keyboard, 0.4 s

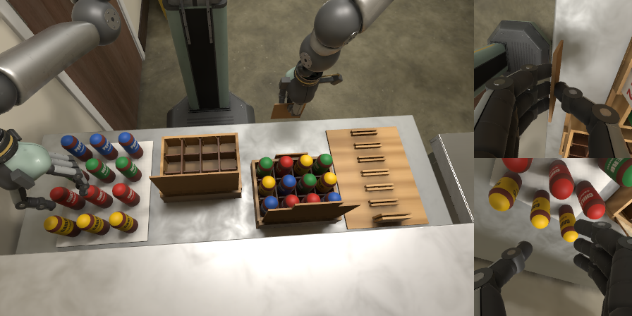R -355 556 154, 19 96 -21, 75 -1 66, 48, tips 0 -33 145, 23 32 146, 0 32 146, -23 32 146. L 157 636 434, -4 99 15, 6 15 -99, 0, tips 0 8 145, 23 -7 146, 0 -7 147, -23 -7 146. Base. Camera 769, 1 92 39, 100 -1 0

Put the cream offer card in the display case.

L> a96 f5 w4 k1 j1
